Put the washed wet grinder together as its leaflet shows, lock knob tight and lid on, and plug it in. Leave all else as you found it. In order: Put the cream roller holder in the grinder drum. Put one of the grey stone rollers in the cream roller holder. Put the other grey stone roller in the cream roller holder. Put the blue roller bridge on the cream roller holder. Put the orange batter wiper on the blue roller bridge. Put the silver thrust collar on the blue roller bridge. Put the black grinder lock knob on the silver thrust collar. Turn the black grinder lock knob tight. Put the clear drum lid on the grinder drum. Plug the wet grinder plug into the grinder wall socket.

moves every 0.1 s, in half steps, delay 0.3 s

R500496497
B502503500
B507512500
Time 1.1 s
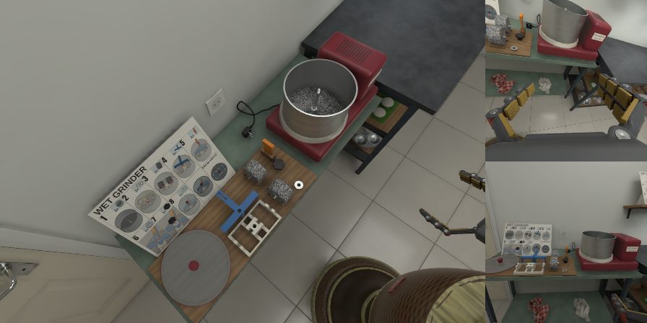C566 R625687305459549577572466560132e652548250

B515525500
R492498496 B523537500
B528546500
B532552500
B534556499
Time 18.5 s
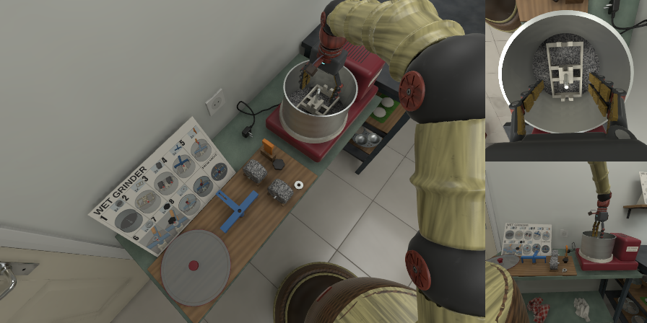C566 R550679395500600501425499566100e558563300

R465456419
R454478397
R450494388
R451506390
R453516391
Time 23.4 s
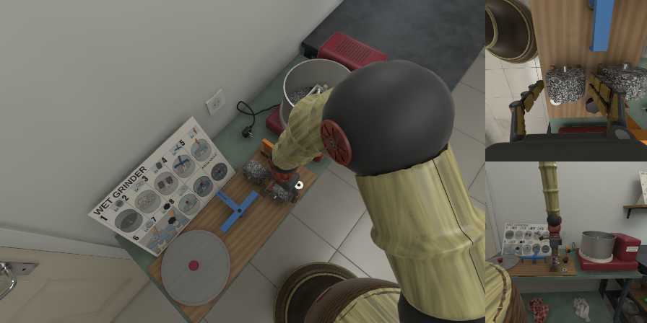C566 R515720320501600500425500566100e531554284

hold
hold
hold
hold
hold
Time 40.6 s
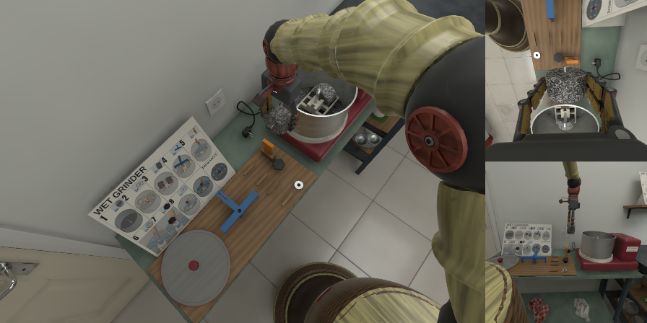C566 R515663361500600500425500566083e544539275

R578498572
R571530562
R546562541
R520582518
R503588500
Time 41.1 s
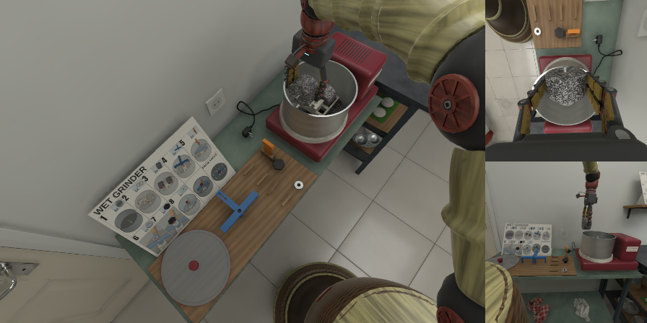C566 R533655378500600499425500566083e553545284

R498580494
R498558494
R498536494
R499514496
hold
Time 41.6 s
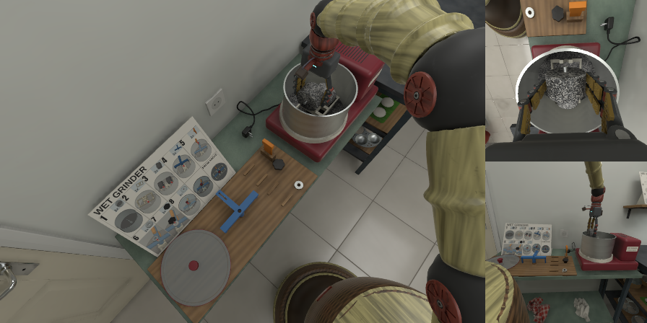C566 R542674386500600500425500566083e555556293

hold
hold
hold
hold
hold
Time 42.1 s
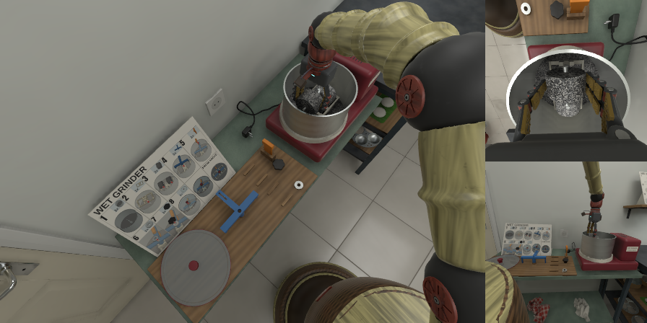C566 R542683386500600500425500566083e554559295

hold
R498490494
hold
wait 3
R499494498
R498498501
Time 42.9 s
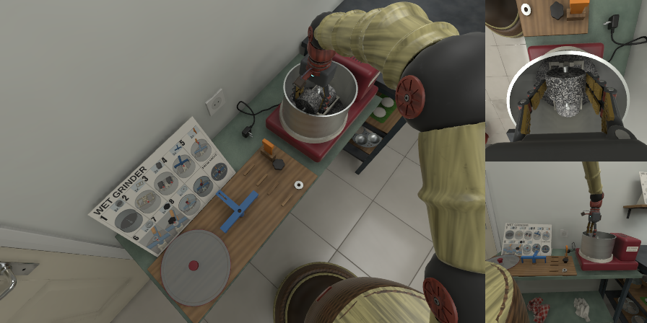C566 R542683386500600500425500566083e554559295

R499500498
R499502498
R499502496
R500502497
R500500497
R500502497
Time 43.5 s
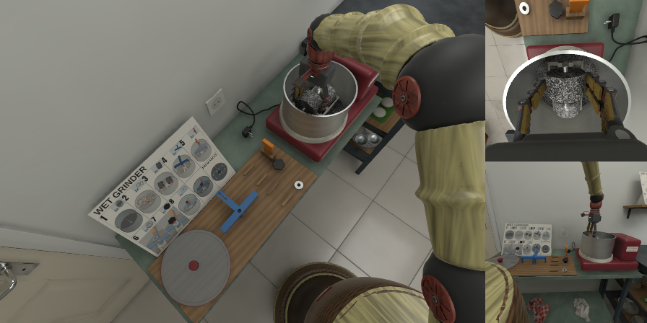C566 R541684386500600500425500566083e554560296

R499500496
R499500496
hold
hold
hold
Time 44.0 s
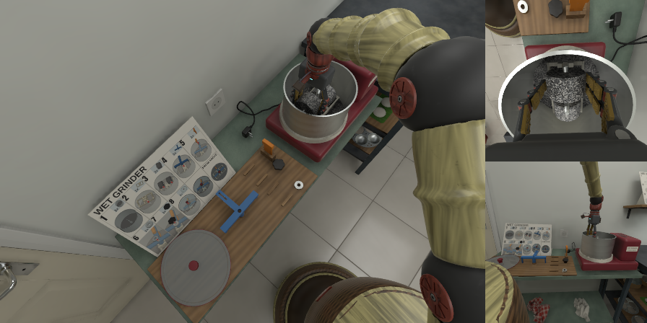C566 R541687386500600500425500566083e554561296

R500500497
R500512497
R499526496
R499532496
R499532496
R499528496
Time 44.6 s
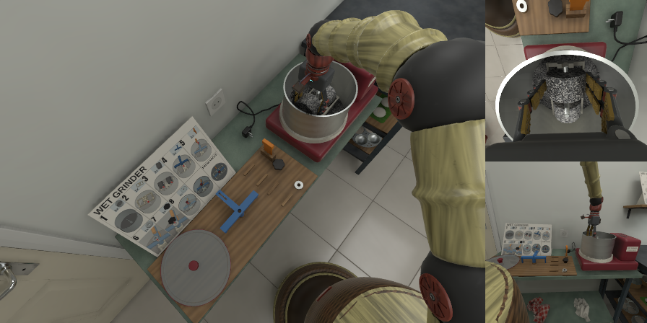C566 R542689386500600500425500566083e554562297

R500518497
R500510497
hold
R499496496
hold
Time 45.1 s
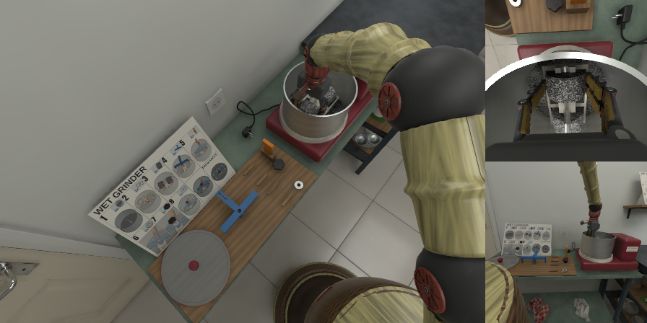C566 R542698386500600500425500566083e553567300

hold
R500492497
hold
hold
hold
hold
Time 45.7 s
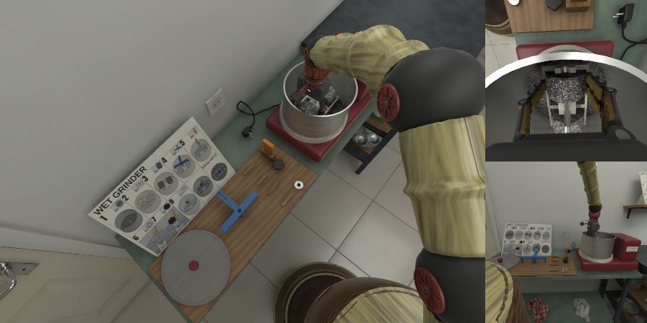C566 R542699386500600500425500566083e553568300

hold
hold
hold
R500496497500500500512
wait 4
R499498496
R499494496
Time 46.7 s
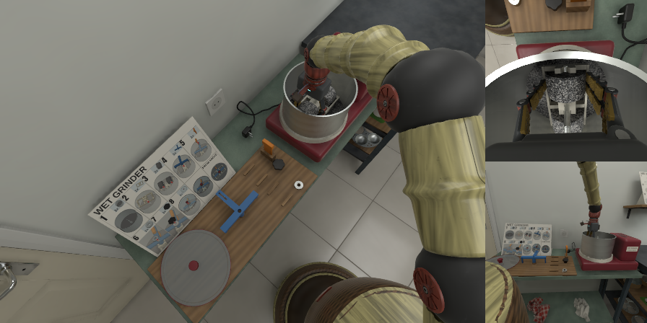C566 R542699386500600500425500566088e553568300

R499484496
R498470497
R498450497
R498436497
R500428497
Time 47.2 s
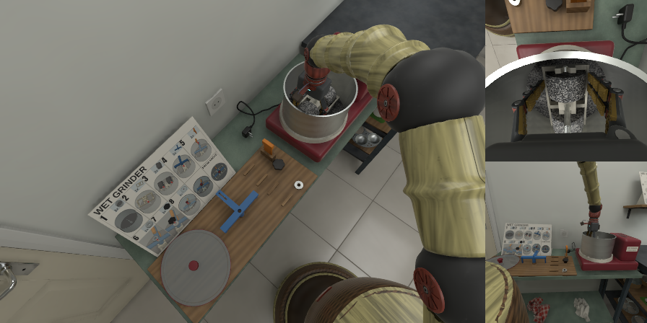C566 R542698386500600500425500566095e553568300

R499430496
R500430497
R499430496
R498426494500506503500
R490428485500512507500
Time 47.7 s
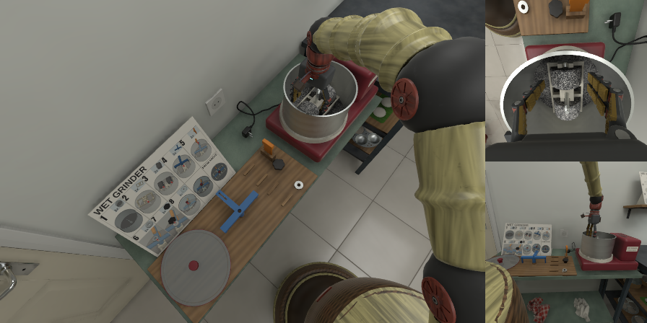C566 R541686386500600501425500566095e554560296

R469438460499524513500
R449456431498534518500
R433480413498540521500
R430500408498540521500
R430518408496540522500
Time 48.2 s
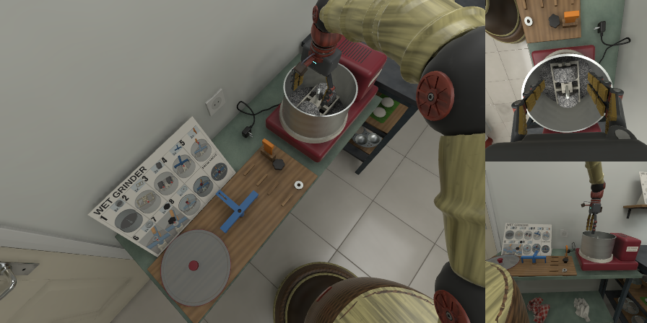C566 R539668383496600501431496572095e555550289

R431526409496540522500
R432532411496542522500
R432534411498542521500
R432536411499542523500
R433540413499540523500
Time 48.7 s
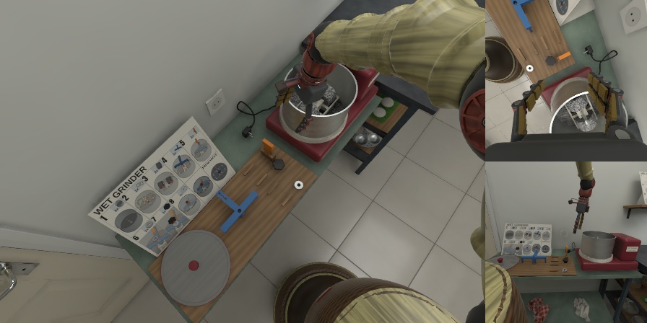C566 R521669362478598504461488591095e553538275

R436542413497540524500
R436544416496540522500
R441546420498540521500
R443548423499538520500
R446548423499536520500
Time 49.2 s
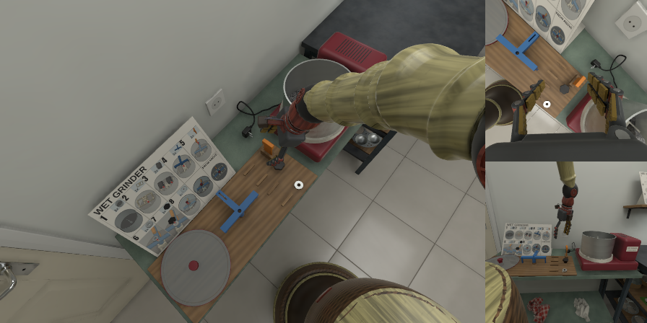C566 R504679340464592514499485599095e549534265

R445548426499536520500
R448550429499536520500
R450554433499536520500
R454556435499536520500
R458560441499534520500
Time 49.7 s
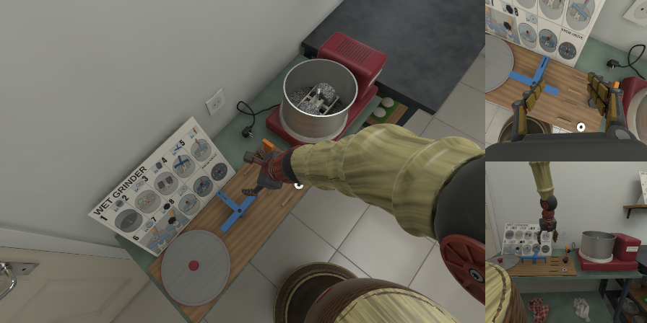C566 R489691322455585526534489593095e544542254

R466556453500530517500
R479546471499520513500
R490530485500512507500
hold
R500502500501502502500
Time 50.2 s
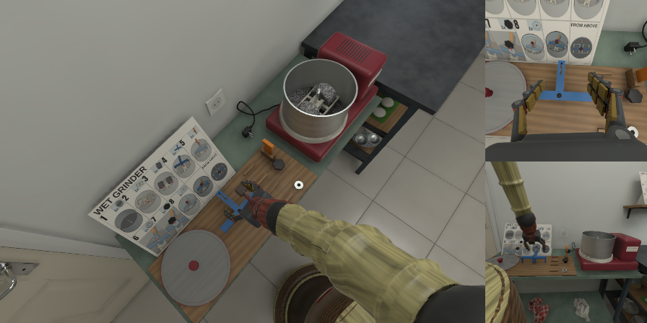C566 R477705307452578540561498579095e545563234

hold
hold
hold
hold
hold
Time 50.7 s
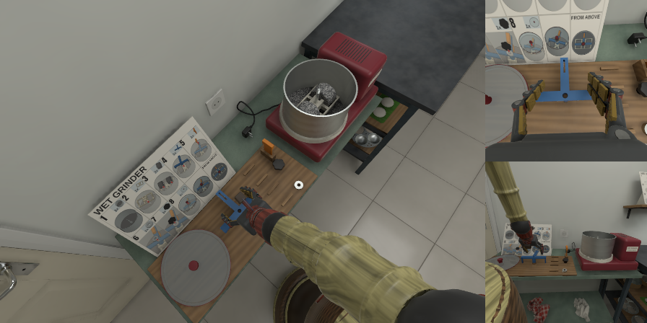C566 R475710305452577543566499575095e543567234

hold
R506496501
R507496503
hold
hold
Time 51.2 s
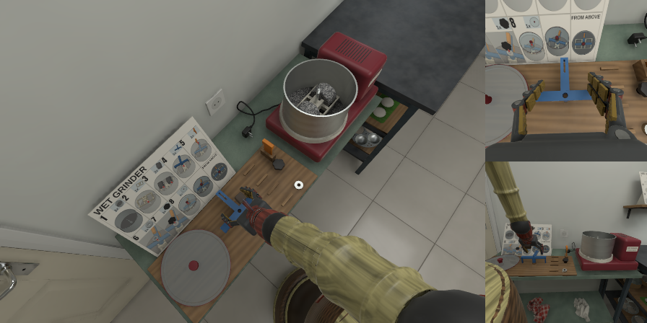C566 R475710305452577543566499575095e543567234

hold
R496506501500500500460e486506515
R488516504500500500460e476512525
R475530510500500500460e462522537
R473536517e458530542
R479532515e465526537
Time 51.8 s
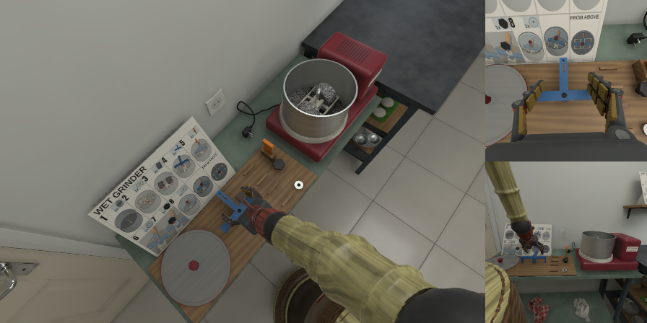C566 R476710305452577543566499575095e543567235

R486520512500500503460
R493506505501500502460
R500498500501500502465
R503496498
hold
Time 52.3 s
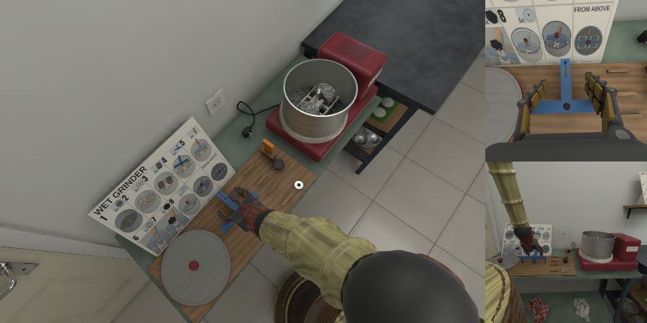C566 R470718309452577542566499575084e534572243

hold
hold
hold
R502496499500500500460
R502496499500500500460
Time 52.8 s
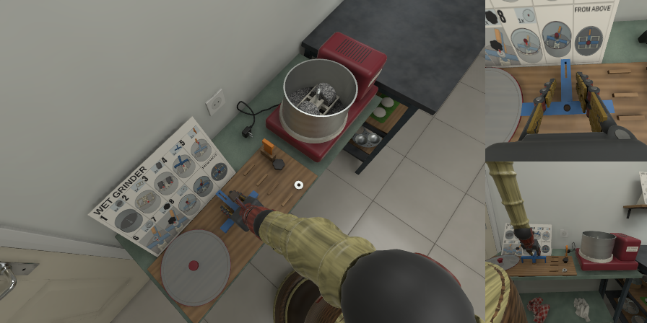C566 R469719309452576543566500575045e534573243

R503496500500500500460
hold
R503498500500500500460
hold
R502496499
hold
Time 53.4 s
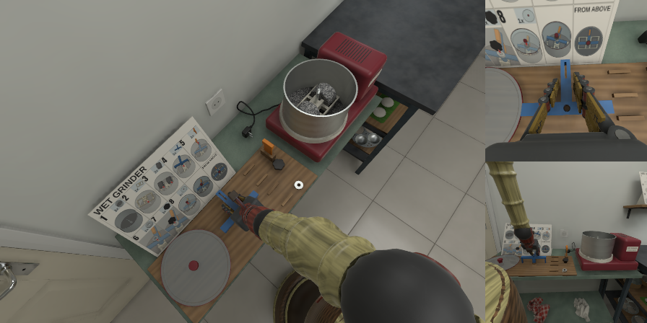C566 R469719309452577543566500575028e534573243

hold
hold
hold
hold
R503484500
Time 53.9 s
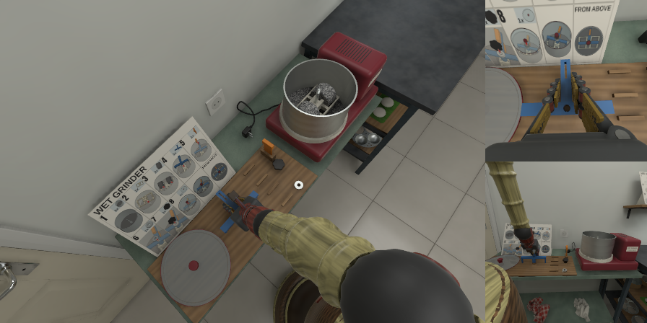C566 R469719309452577543566500575022e534573243

R503470500
R502450499
R503436498
R504420502
R509410509
R517402520
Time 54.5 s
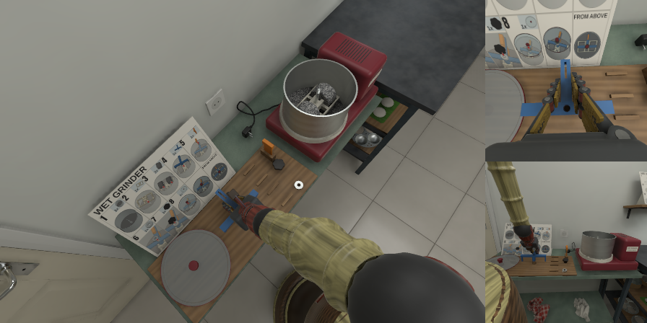C566 R469714309452577543566500575021e536569241

R526398533
R536402548
R543408558
R551418565
R555424571
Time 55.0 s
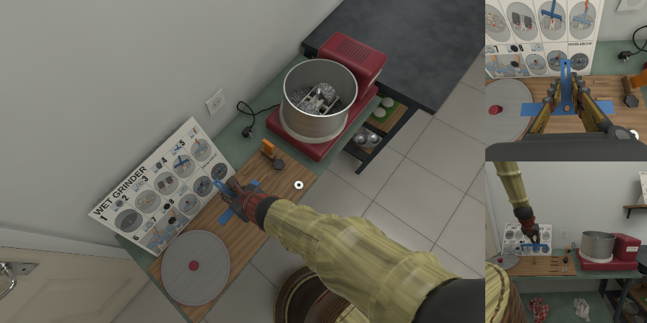C566 R472692312452576543566500575021e542552237

R559434576
R561440579
R563446583
R564450584
R567456585
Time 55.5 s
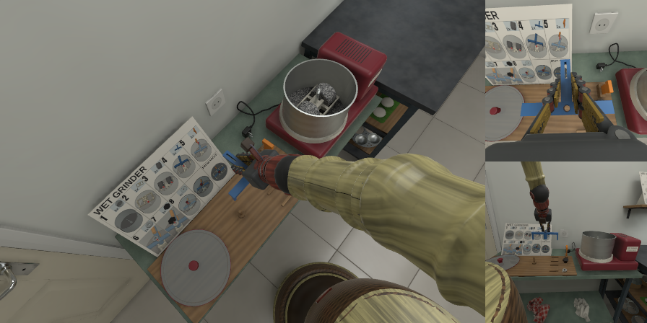C566 R484672328452577542566500575021e547534244

R567460585
R567464587503502500500
R567470587
R567474587
R570478588
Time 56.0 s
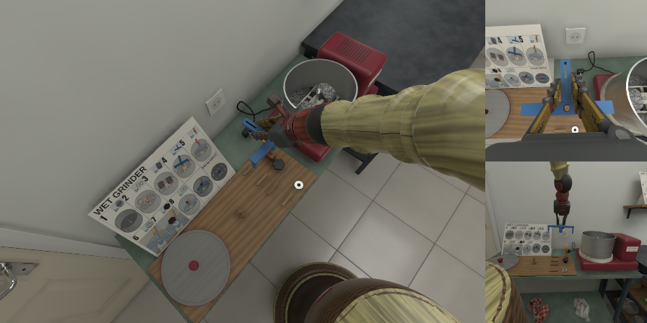C566 R501661349452577542566500576021e553528255

R568482589
R567488587
R567492587
R568498586
R568508586
